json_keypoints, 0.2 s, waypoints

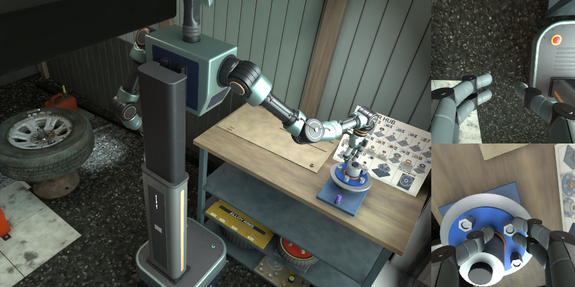R 477 -605 1001, -1 1 -100, 97 -23 -1, 24, tips 0 -21 145, 12 20 147, -12 20 147. L 105 330 659, -2 12 -99, -8 -99 -12, 30, tips 0 24 145, 12 -23 147, -12 -23 147. Base. Camera -916 -825 2028, 64 45 -62, 61 -79 6
{"right": {"points": [477.9, -605.8, 1120.8, 455.8, -599.6, 1001.0, 498.2, -609.7, 1000.6], "thumb": [0.0, -20.9, 145.1], "index": [11.5, 20.0, 146.8], "middle": [-11.5, 19.6, 146.7]}, "left": {"points": [106.9, 315.0, 778.5, 102.7, 305.2, 656.4, 106.9, 354.2, 662.4], "thumb": [0.0, 24.0, 145.4], "index": [11.5, -22.7, 146.7], "middle": [-11.5, -22.7, 146.7]}, "base": [0.0, 0.0, 0.000]}

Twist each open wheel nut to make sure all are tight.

{"right": {"points": [481.6, -612.4, 1102.3, 460.7, -603.9, 982.4, 501.7, -620.0, 982.2], "thumb": [0.0, -21.0, 145.1], "index": [11.5, 20.4, 146.7], "middle": [-11.5, 20.3, 146.2]}, "left": {"points": [106.5, 315.0, 778.6, 102.5, 305.0, 656.6, 106.6, 354.1, 662.5], "thumb": [0.0, 24.3, 145.5], "index": [11.5, -23.0, 146.8], "middle": [-11.5, -23.0, 146.8]}}
